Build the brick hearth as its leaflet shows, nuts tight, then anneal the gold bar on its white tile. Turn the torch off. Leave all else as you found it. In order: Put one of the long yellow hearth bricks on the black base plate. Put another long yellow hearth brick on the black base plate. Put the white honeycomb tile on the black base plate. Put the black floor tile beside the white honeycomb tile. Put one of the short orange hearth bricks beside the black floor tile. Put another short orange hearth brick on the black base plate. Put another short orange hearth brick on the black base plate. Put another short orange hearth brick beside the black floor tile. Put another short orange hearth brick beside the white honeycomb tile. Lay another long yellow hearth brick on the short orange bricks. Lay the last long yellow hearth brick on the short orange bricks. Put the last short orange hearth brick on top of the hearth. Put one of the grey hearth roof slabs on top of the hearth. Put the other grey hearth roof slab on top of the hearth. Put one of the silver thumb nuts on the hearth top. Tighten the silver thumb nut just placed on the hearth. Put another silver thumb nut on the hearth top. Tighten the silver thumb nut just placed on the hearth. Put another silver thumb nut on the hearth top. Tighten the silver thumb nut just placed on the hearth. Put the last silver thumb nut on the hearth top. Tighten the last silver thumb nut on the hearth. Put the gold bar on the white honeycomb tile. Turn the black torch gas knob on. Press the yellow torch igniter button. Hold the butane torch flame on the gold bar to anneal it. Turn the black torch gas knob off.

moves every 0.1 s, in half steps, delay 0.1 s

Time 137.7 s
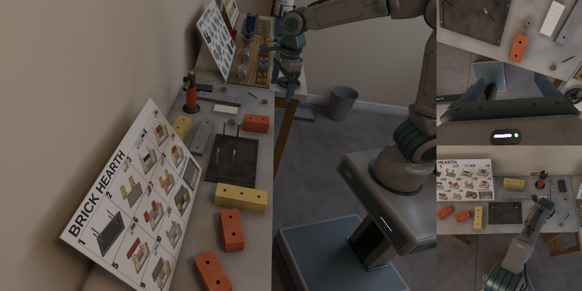C542 R561623457499600500476500597110e624532404

hold
R500494500
R500482500e500482500
R500470500e500468500
R500470500e498466500
R500484500e498482500
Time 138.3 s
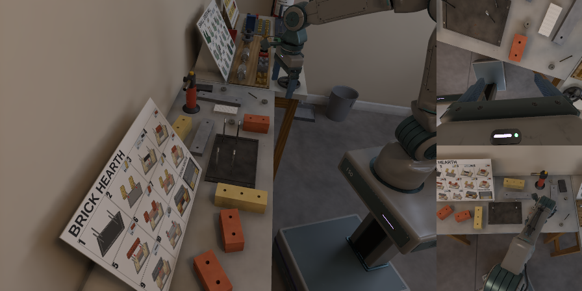C542 R561618457499600500476500597110e625529404

hold
hold
hold
B500500496
B500500487
B500500475
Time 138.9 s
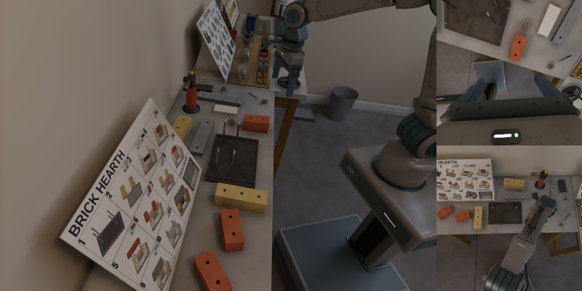C542 R561617457500600500476500597110e624526404

B500500462
R502500502 B500500451
B500500442
B500500434
R500500502 B500500427
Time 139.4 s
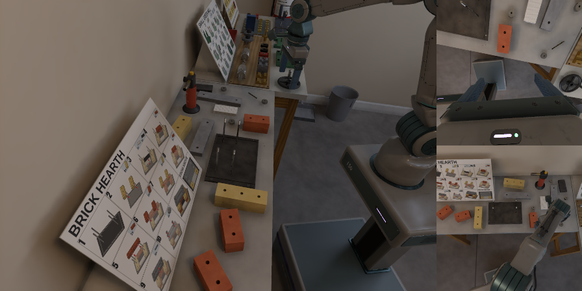C542 R569617471500600500489500599110e625526410

B500500421
B500500417
B500500414
B500500413
B500500413
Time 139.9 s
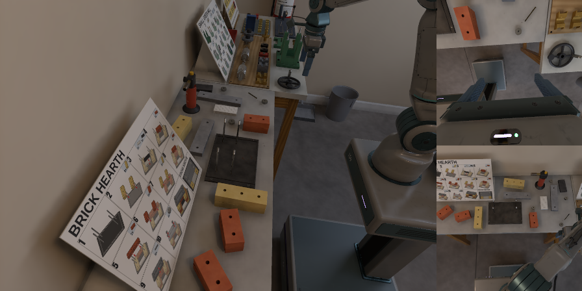C542 R591617496500600500516500599110e628526422

B500500416
B500500420
B500500426
B500500433
B500500441
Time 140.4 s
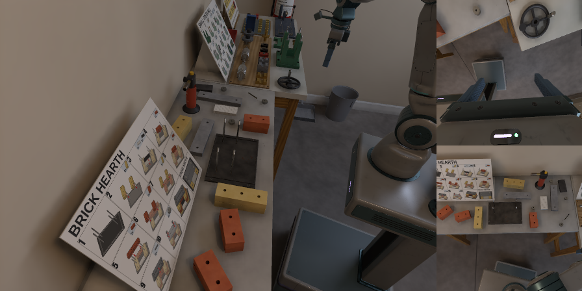C542 R620617515500600500543500590110e635526434

B500500451
B500500461
R498500498 B500500473
B500500485
B502500498
